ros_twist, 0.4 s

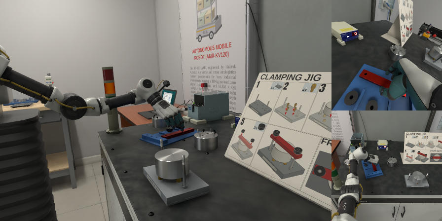R 688 -262 21, 34 6 -94, 17 -98 0, 25, tips 15 19 124, 15 75 126, 6 44 74, -10 40 66, -21 39 60. Base. Camera 221 -1089 282, 44 88 -19, 89 -46 -6

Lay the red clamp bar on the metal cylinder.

twist: {linear: {x: -0.001, y: 0.000, z: -0.043}, angular: {x: 0.01, y: 0.02, z: 0.00}}
gripper: {position: 0.025}
thumb: {thumb_x: 0.000, thumb_y: 0.000, thumb_z: 0.000}
index: {index_x: 0.000, index_y: 0.000, index_z: 0.000}
middle: {middle_x: 0.000, middle_y: 0.000, middle_z: 0.000}
ring: {ring_x: 0.000, ring_y: 0.000, ring_z: 0.000}
little: {little_x: 0.000, little_y: 0.000, little_z: 0.000}
cmd_vel: {linear: {x: 0.000, y: 0.000}, angular: {z: 0.000}}
